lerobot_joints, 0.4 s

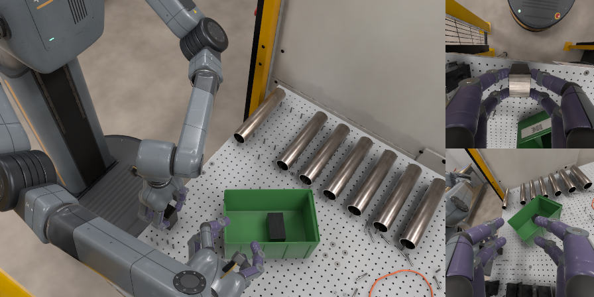R joints 67 23 -31 46 98 -107 30, 763 -165 283, -21 81 -54, 95 3 -32, 58, tips 22 -38 176, 22 39 176, -22 39 176, -22 -38 176. L joints 51 8 -64 81 -131 99 155, 526 -132 68, 0 0 -100, -8 100 1, 33, tips 22 26 176, 22 -26 176, -22 -26 176, -22 26 175. Torso joints 739. Camera 924 -459 1129, -31 46 -83, 80 60 3
{"right_j1.pos": 67.1, "right_j2.pos": 22.8, "right_j3.pos": -30.5, "right_j4.pos": 45.8, "right_j5.pos": 98.1, "right_j6.pos": -107.2, "right_j7.pos": 30.1, "right_grip.pos": 38, "right_thumb_x.pos": 22.1, "right_thumb_y.pos": -38.3, "right_thumb_z.pos": 175.6, "right_index_x.pos": 22.1, "right_index_y.pos": 38.5, "right_index_z.pos": 176.2, "right_middle_x.pos": -22.1, "right_middle_y.pos": 38.7, "right_middle_z.pos": 176.0, "right_ring_x.pos": -22.1, "right_ring_y.pos": -38.4, "right_ring_z.pos": 176.2, "left_j1.pos": 51.3, "left_j2.pos": 8.2, "left_j3.pos": -64.4, "left_j4.pos": 80.5, "left_j5.pos": -131.3, "left_j6.pos": 99.1, "left_j7.pos": 154.6, "left_grip.pos": 22, "left_thumb_x.pos": 22.3, "left_thumb_y.pos": 26.0, "left_thumb_z.pos": 175.6, "left_index_x.pos": 22.1, "left_index_y.pos": -26.4, "left_index_z.pos": 175.9, "left_middle_x.pos": -22.1, "left_middle_y.pos": -26.3, "left_middle_z.pos": 175.7, "left_ring_x.pos": -22.1, "left_ring_y.pos": 26.2, "left_ring_z.pos": 175.5, "t1.pos": 739.4}

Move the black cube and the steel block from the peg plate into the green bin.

{"right_j1.pos": 66.9, "right_j2.pos": 22.9, "right_j3.pos": -30.5, "right_j4.pos": 46.1, "right_j5.pos": 98.2, "right_j6.pos": -107.1, "right_j7.pos": 30.2, "right_grip.pos": 38, "right_thumb_x.pos": 22.1, "right_thumb_y.pos": -38.5, "right_thumb_z.pos": 175.6, "right_index_x.pos": 22.1, "right_index_y.pos": 38.1, "right_index_z.pos": 176.1, "right_middle_x.pos": -22.1, "right_middle_y.pos": 38.2, "right_middle_z.pos": 175.9, "right_ring_x.pos": -22.1, "right_ring_y.pos": -38.6, "right_ring_z.pos": 176.1, "left_j1.pos": 54.2, "left_j2.pos": 8.1, "left_j3.pos": -60.8, "left_j4.pos": 81.6, "left_j5.pos": -128.6, "left_j6.pos": 103.7, "left_j7.pos": 150.6, "left_grip.pos": 12, "left_thumb_x.pos": 22.3, "left_thumb_y.pos": -1.2, "left_thumb_z.pos": 163.6, "left_index_x.pos": 22.1, "left_index_y.pos": 13.3, "left_index_z.pos": 157.0, "left_middle_x.pos": -22.1, "left_middle_y.pos": 13.2, "left_middle_z.pos": 157.1, "left_ring_x.pos": -22.1, "left_ring_y.pos": -11.1, "left_ring_z.pos": 157.6, "t1.pos": 740.6}
